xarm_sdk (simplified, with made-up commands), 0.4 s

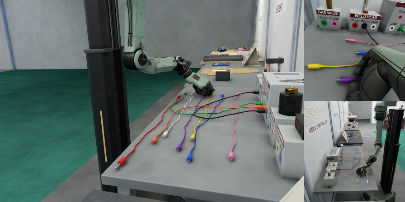R 373 293 -2, 20 41 -89, 88 -48 -3, 10, tips 22 36 129, 23 77 130, 8 52 89, -14 48 80. Base. Camera 410 -1217 364, -23 94 -25, 97 23 -5
arm.set_servo_cartesian([372.8, 293.1, -1.7, -178.1, -26.9, 60.3])
arm.set_gripper_position(72)
arm.move_thumb(22.0, 35.6, 128.7)
arm.move_index(23.4, 76.7, 130.4)
arm.move_middle(8.3, 52.2, 89.0)
arm.move_ring(-13.6, 48.2, 79.8)
base.move(0.0, 0.0, 0.0)

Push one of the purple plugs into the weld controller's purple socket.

arm.set_servo_cartesian([372.0, 293.0, -3.7, -177.8, -26.9, 60.1])
arm.set_gripper_position(22)
arm.move_thumb(22.0, 40.6, 128.7)
arm.move_index(23.4, 71.7, 130.4)
arm.move_middle(8.3, 52.5, 88.6)
arm.move_ring(-13.6, 48.6, 79.1)
